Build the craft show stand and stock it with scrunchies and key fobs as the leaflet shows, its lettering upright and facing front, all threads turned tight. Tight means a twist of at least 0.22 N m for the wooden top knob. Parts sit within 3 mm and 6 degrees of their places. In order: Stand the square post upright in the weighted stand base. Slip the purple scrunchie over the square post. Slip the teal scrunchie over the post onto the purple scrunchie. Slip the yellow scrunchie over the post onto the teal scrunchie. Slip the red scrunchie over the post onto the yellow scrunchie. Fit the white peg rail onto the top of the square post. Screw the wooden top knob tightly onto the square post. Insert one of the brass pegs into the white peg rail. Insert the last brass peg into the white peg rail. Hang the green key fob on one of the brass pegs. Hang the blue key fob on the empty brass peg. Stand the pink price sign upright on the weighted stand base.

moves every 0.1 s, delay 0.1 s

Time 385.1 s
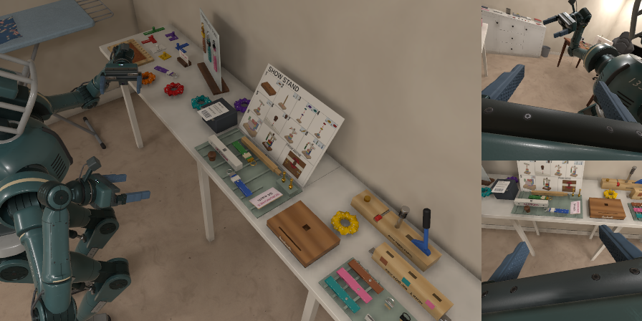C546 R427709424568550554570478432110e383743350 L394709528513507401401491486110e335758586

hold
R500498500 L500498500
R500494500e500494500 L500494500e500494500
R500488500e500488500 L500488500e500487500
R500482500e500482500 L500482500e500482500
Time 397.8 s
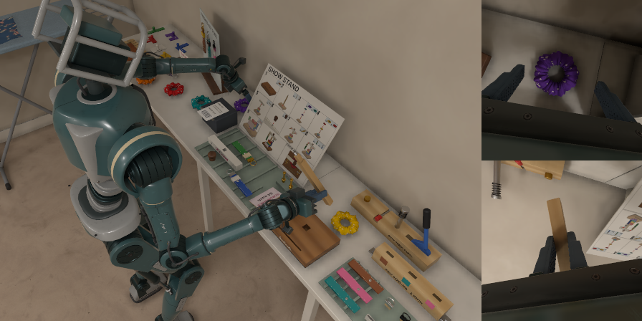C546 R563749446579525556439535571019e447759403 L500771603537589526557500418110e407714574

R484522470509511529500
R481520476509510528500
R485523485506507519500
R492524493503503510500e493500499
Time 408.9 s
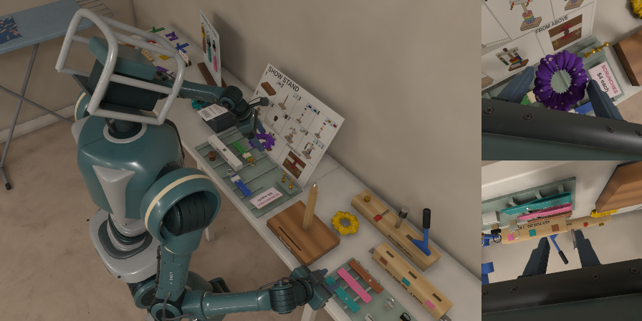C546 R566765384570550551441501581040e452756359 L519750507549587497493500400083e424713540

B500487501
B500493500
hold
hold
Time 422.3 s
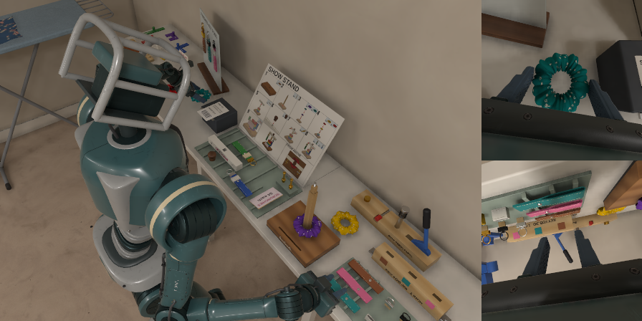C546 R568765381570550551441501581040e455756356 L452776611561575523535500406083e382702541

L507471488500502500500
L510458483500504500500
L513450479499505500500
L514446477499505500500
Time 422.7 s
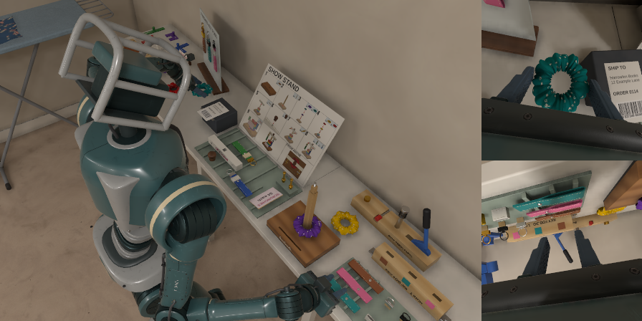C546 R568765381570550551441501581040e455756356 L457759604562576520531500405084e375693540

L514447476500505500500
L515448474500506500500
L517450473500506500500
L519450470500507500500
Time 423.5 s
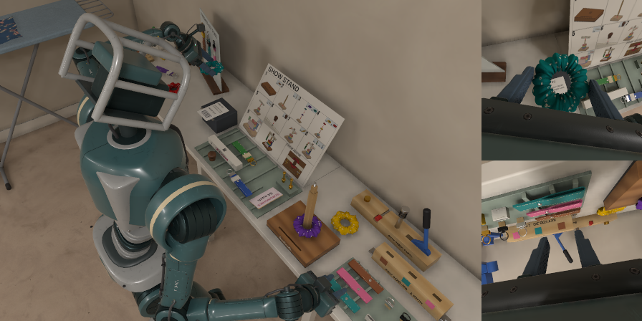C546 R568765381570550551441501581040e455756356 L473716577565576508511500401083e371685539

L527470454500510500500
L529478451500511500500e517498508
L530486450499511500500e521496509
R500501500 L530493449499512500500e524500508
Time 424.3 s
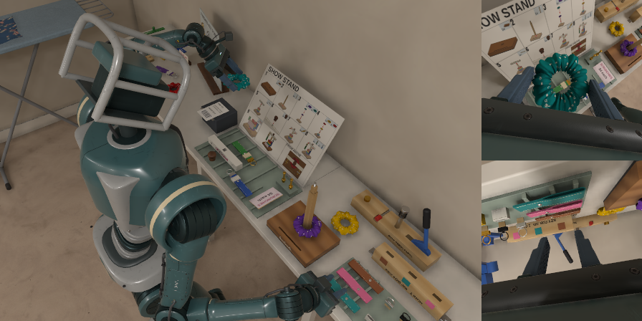C546 R568765381570550551441501581040e454756356 L499707532564576486478500402083e392686546

L530513449499512500500
L529514449499511500500e540506501
L529513449500511500500e541505499
L529512449500511500500e544505496
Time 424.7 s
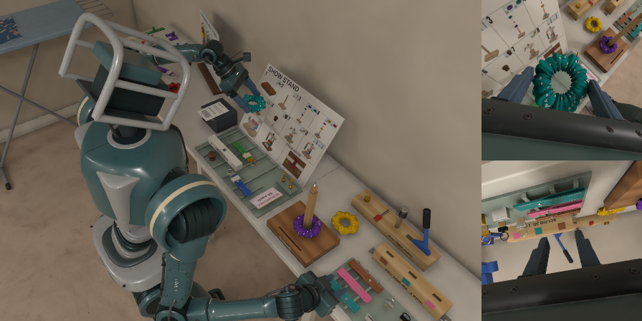C546 R568765381570550551441501581040e454755356 L512713509560576475461500408083e410689546

L530512448500511500500e546506493
L530510449500511499500e547505489
L530508448500511499500
L529506448500511500500
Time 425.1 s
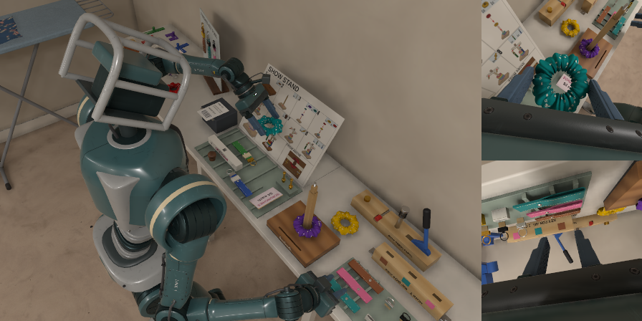C546 R568765381570550551441501581040e454756356 L525717486555576465446500416083e431691541

L529504449500511500500
L530501449500511500500
L530499448500512500500
L529496448500512499500
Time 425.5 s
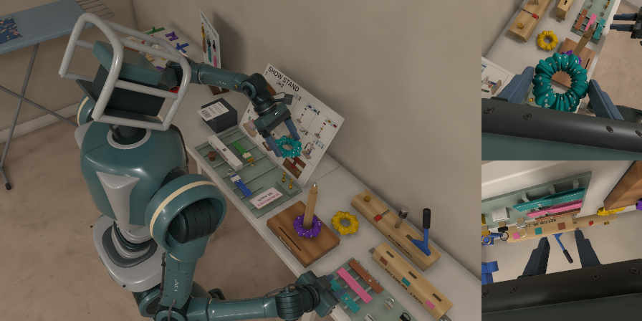C546 R568765381570550551441501581040e454756356 L539718463547576455432499427083e452691529

L529493449500511499500
L529491449500511499500
L527493453500510500500
L518506469500506500500
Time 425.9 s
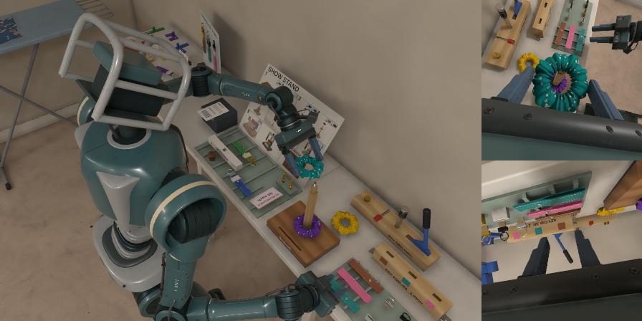C546 R568765381570550551441501581040e454756356 L551716440539576448421500439083e469689511

L509517485499503499500
L503514497
hold
hold
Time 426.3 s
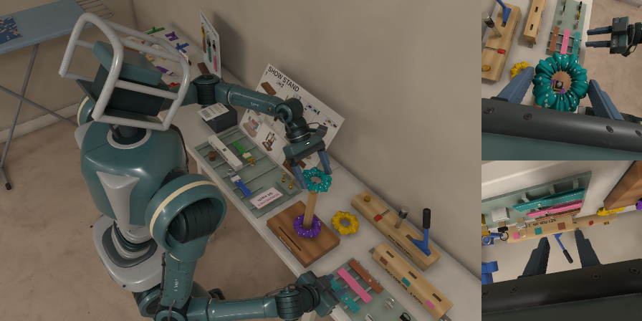C546 R568765381570550551441501581040e454756356 L553721436539575446419500441083e471692507

hold
hold
L500500501
L500500501
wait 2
L500508501
L501516501
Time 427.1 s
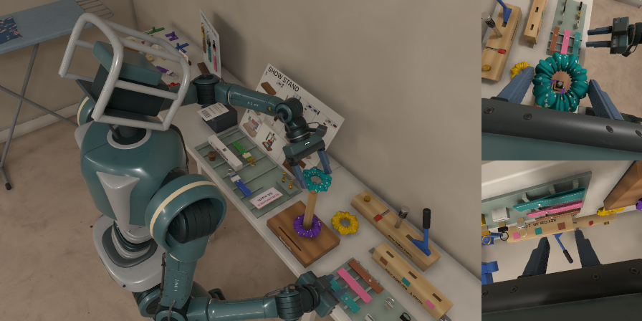C546 R568765381570550551441501581040e454756356 L553721437539575446419500441083e471692507

L501521501
L500523500
L500524500501500500500
L500524500500500500500
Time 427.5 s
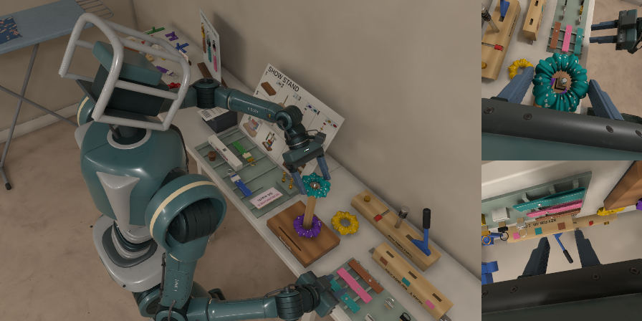C546 R568765381570550551441501581040e454756356 L553730437538575447419500441083e470697507

L500527500497500498500
L500533501495500496500
L500535500494500495500
L500537499494500496500
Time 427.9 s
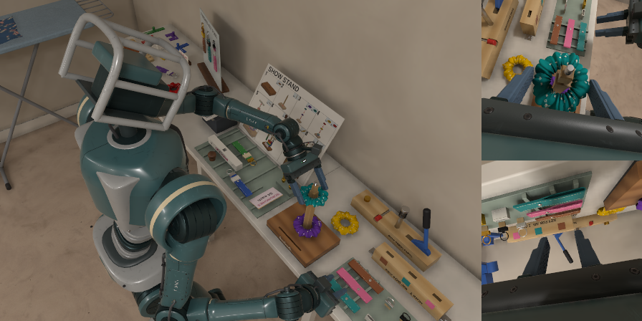C546 R568765381570550551441501581040e454756356 L554743437541571443419500441084e466708508

L500538500496500498500
L500538500
L500533500
L500526500
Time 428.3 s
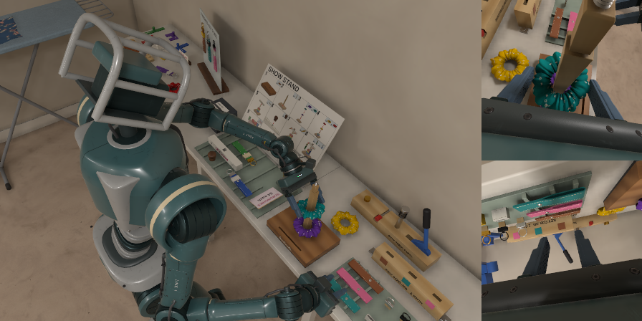C546 R568765381570550551441501581040e454756356 L553760437543567440419499442083e464717504

L500514500
L500504500
hold
hold
L500507500
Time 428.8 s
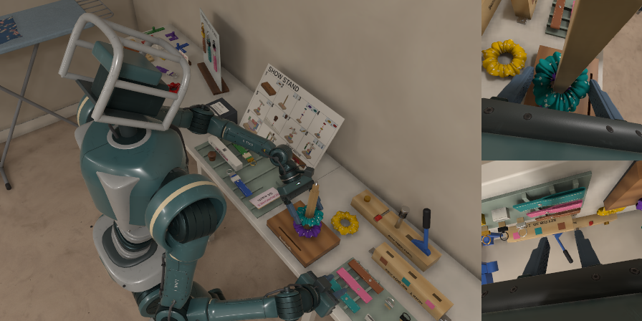C546 R568765381570550551441501581040e454756356 L553766437543567440419500441083e463719503

L500514500
L499515500
L500512500500500499527
L500507500
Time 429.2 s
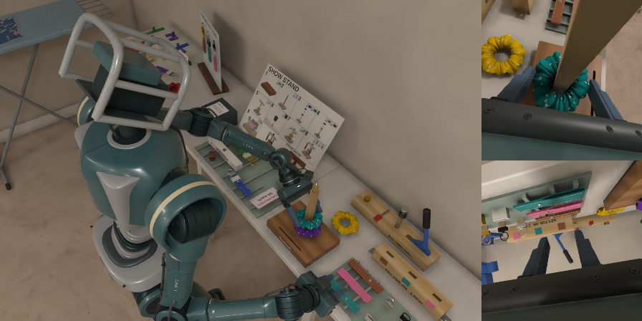C546 R568765381570550551441501581040e454756356 L553771437543567440419500442083e463722501

hold
hold
hold
hold
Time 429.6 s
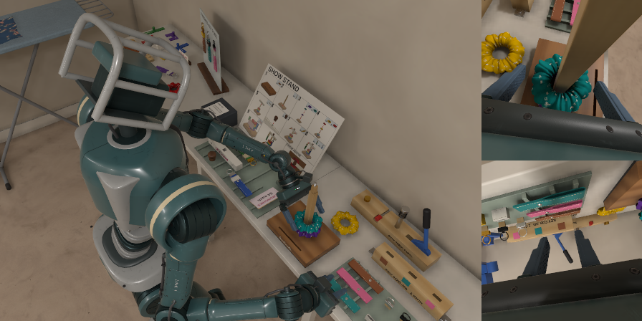C546 R568765381570550551441501581040e454756356 L553772437543567440419500442110e462722501

R500499501500499499540 L499499502
R502496505497494496540 L492495512
R503493510494487492540 L483490523
R504490516492481488540 L477486532500497501500
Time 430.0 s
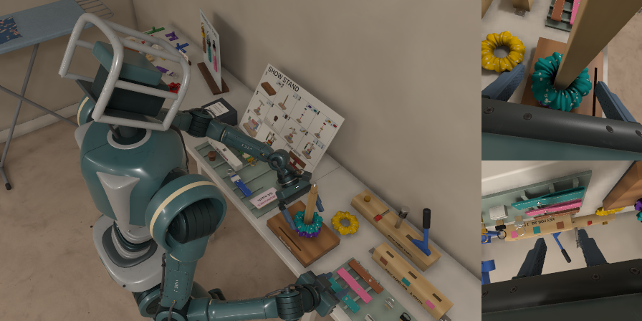C546 R568764383569548554436506576060e456755353 L551770441544567440419500441110e459721508

R505489520490477485540 L474484538499493501500
R506489520489476484537 L471483544499487502500
R506489520489476483500 L468482548499482503500
R505490520489476482500 L467482551498480503500
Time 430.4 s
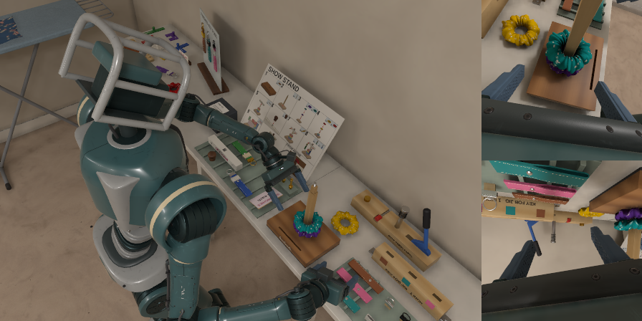C546 R570760391558544569419533548096e465753344 L539763459551568447429498430110e443717526

R504492520489477481500 L467483552498479503500
R505492520489478480500 L467485553499479503500
R505493519489478480500 L467487553499479503500
R504494519488478479500 L466488553498479503500
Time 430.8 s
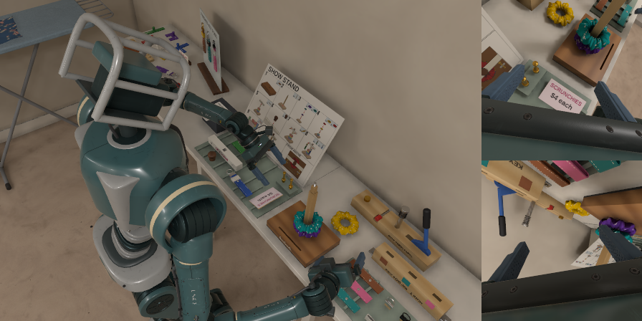C546 R572756399544541579422562511110e476750339 L524755482563569464455495411110e421713538

R504495519489479479500 L466490553499479503500e451486513
R505496519490479479500 L466491554499478503500e453483510
R505497518489479479500 L466492554499478503500
R505498518489479478500 L465494555499478503500
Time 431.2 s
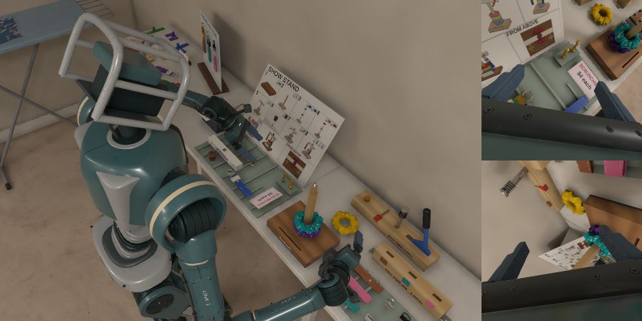C546 R574754407531544585448582476110e488748338 L509751506568571485487492401110e399706543

R504498518490480479500e524494504 L465495554499479503500
R505499518490480479500e524494506 L464496554499479503500
R505501518489480478500e524493505 L464498554499479503500
R505502518489480478500e524492505 L464500554499478503500
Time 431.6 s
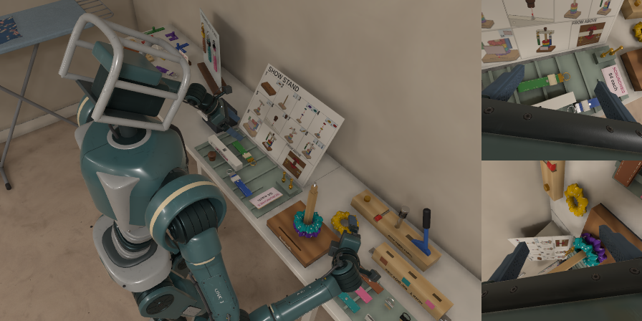C546 R577754415519549585488587452110e499745340 L492748530567574506520490402110e381698542

R505502517490479478500e523492507 L464501554499478503500
R505503518490479478500 L463502554499479503500
R505504518490480479500 L463504554499479503500
R506505518490480479500 L462506554499478503500
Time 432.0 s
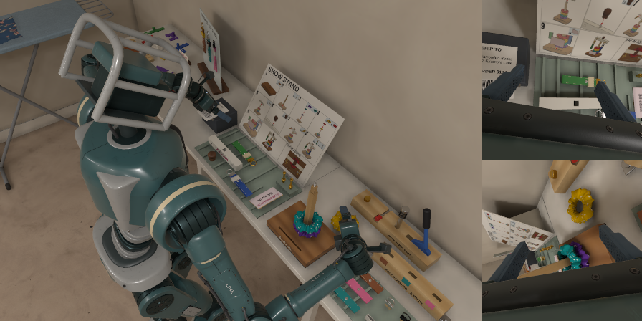C546 R579755423511558581533574442110e509741343 L476749554558577526551490414110e370690539

R506505518489479478500 L461507555499478503500
R506506518489479479500 L462508553499478503500
R507508518489479479500 L462509553499478503500
R507509518489479479500 L462511552499479503500
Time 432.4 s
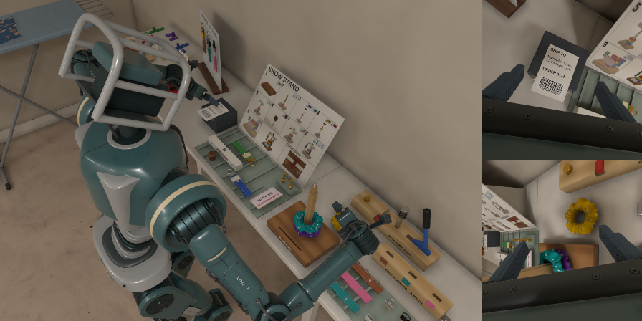C546 R582758430506569572571548448110e519737349 L459752578543580542577492436110e366687537

R507509519488479480500e516494520 L461513552499479503500
R507510519488479481500e515494522 L462514552499479503500
R507511518488480482500e514493521 L462515552499478503500
R505510514490484486500 L462515550500479503500
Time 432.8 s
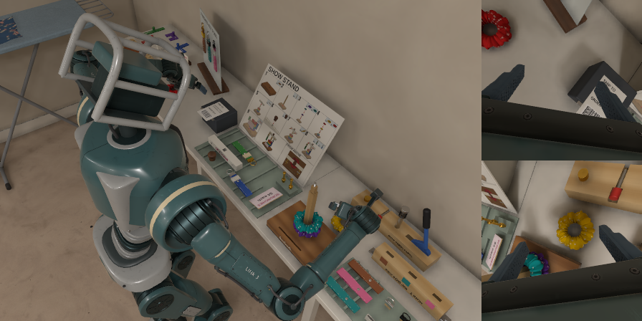C546 R586762438507580560594514470110e526734358 L442758602524582551593494465110e368689538

R504507510493488490500 L462516549500479503500
R502503506497494495500 L463518548499480503500
L466518546499481503500e528516509
R500500500500500500500 L472515538500484502500
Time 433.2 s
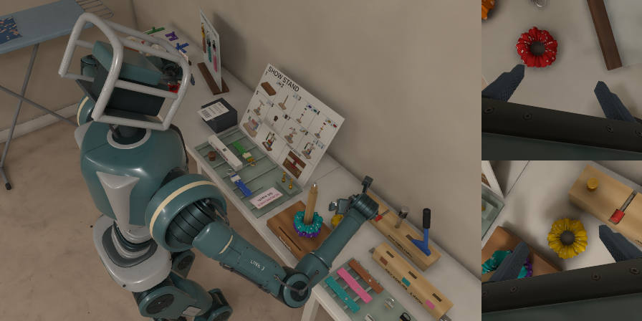C546 R587765441509584554599500484110e528733361 L423767626501584554600499500110e377696541

L482509526501489502500
L490505513500494501500
L498502504
hold
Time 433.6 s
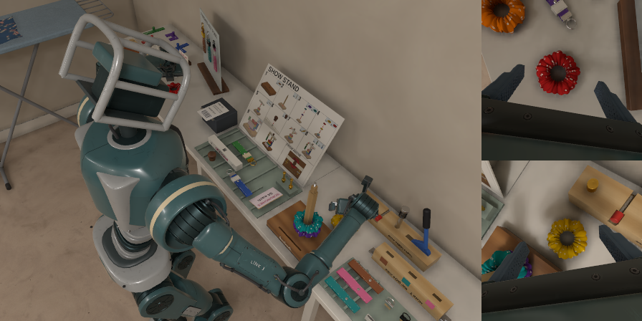C546 R587764441509584554599500484110e528733361 L417769633494584554599500511110e384699542

L501500500
hold
hold
R499501496500508500500
R498502492500516500500
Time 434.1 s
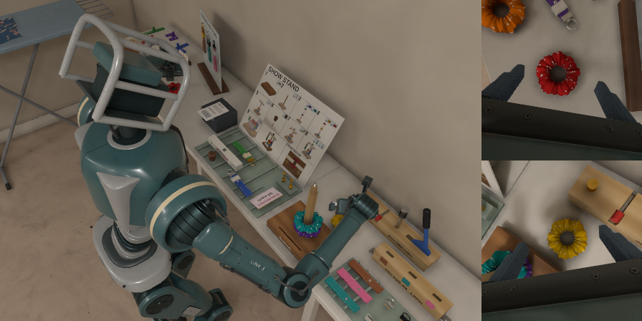C546 R587765441510584554598500482110e527733360 L418769633494584554599500510110e384700542

R499501491500517500500
R500501492500515500500
R500501496500509500500
hold
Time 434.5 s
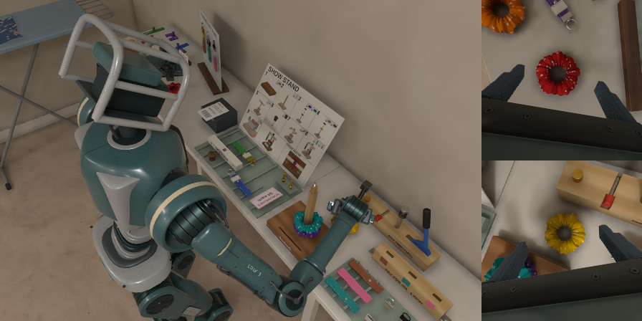C546 R587765438522584550592500460110e524735356 L418769633495584554599500510110e384700542

hold
hold
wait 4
R500511504
R502521508
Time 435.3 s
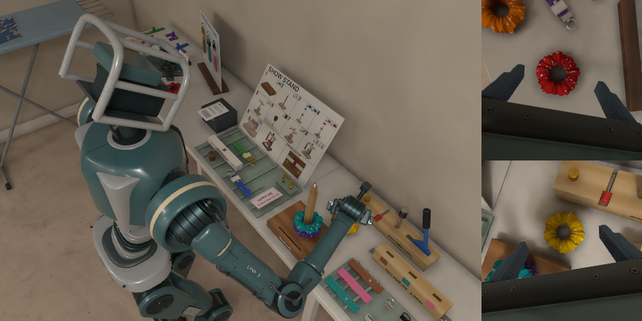C546 R587766438523584550591500459110e524736356 L418769633494584554599500510110e384700542

R503526509
R504527509500501500500
R503526508
R502522508500500500500
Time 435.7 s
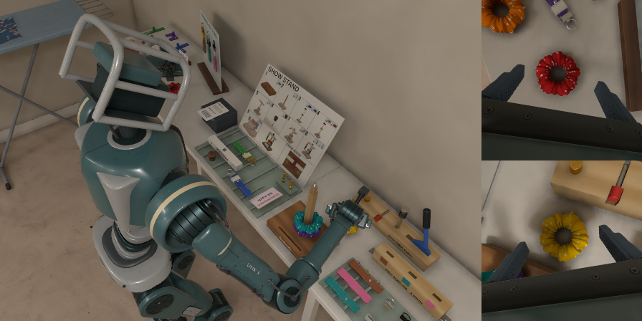C546 R588778442522584550591500459110e523738361 L418769633494584554599500510110e384700542

R502519506
R502517505
R502510503e497503507
Re497502504
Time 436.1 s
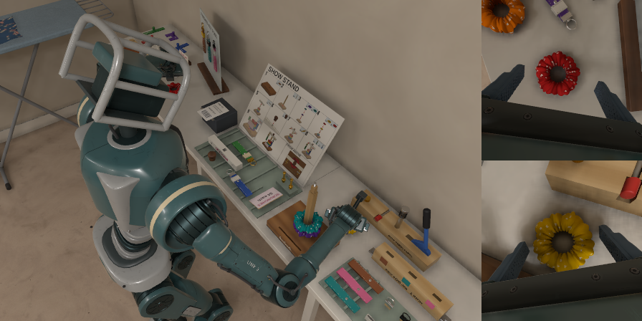C546 R589785444522584550591500459110e522740365 L418769633494584554599500510110e384699542

hold
R499500499500500500473
hold
hold
